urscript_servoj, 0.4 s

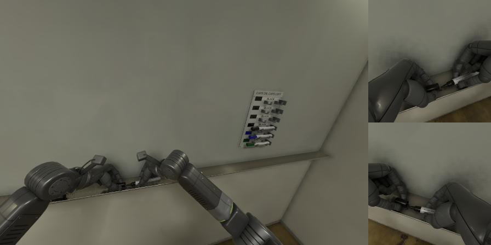R joints 72 17 -43 94 40 -76 61, 642 4 815, 3 52 -85, 100 -1 3, 3, tips 15 33 125, 16 59 126, 6 44 67, -10 42 59, -21 41 54. L joints 68 27 -35 97 48 -75 51, 644 82 815, 2 -52 -85, -100 1 -3, 6, tips 16 -31 124, 16 -61 126, 7 -44 66, -10 -42 59, -22 -41 54. Torso joints 123. Base. Head -17 6. Camera 226 -27 1231, 89 -29 -35, -28 -96 8
servoj([1.2506, 0.3047, -0.7534, 1.6440, 0.6942, -1.3208, 1.0706]) # right
rq_move(247) # right
set_thumb([0.015, 0.033, 0.125]) # right
set_index([0.016, 0.059, 0.126]) # right
set_middle([0.006, 0.044, 0.067]) # right
set_ring([-0.010, 0.042, 0.059]) # right
set_little([-0.021, 0.041, 0.054]) # right
servoj([1.1804, 0.4670, -0.6141, 1.6881, 0.8451, -1.3106, 0.8895]) # left
rq_move(239) # left
set_thumb([0.016, -0.031, 0.124]) # left
set_index([0.016, -0.061, 0.126]) # left
set_middle([0.007, -0.044, 0.066]) # left
set_ring([-0.010, -0.042, 0.059]) # left
set_little([-0.022, -0.041, 0.054]) # left
set_torso([0.123])
set_base([0.000, 0.000, 0.0000])
set_head([-0.2996, 0.1009])

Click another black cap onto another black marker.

servoj([1.2481, 0.3083, -0.7518, 1.6483, 0.6957, -1.3211, 1.0699]) # right
rq_move(255) # right
set_thumb([0.016, 0.039, 0.123]) # right
set_index([0.017, 0.052, 0.124]) # right
set_little([-0.021, 0.040, 0.053]) # right
servoj([1.1815, 0.4630, -0.6163, 1.6860, 0.8415, -1.3103, 0.8911]) # left
rq_move(255) # left
set_thumb([0.016, -0.036, 0.123]) # left
set_index([0.017, -0.056, 0.124]) # left
set_middle([0.006, -0.044, 0.066]) # left
set_ring([-0.011, -0.042, 0.059]) # left
set_little([-0.021, -0.041, 0.054]) # left
